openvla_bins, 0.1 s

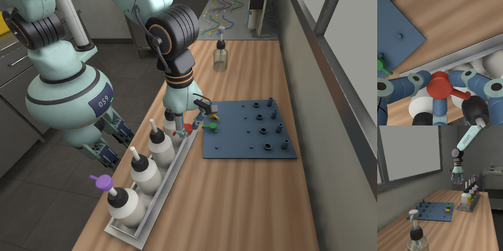R -4 5 508, 10 68 72, -96 25 -11, 25, tips 0 -20 147, 17 10 146, -19 10 146. Base. Camera 556, -10 -67 -73

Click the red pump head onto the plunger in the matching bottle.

118 127 119 129 138 139 17 128 127 128 129 129 128 128 128 128 128 128 128
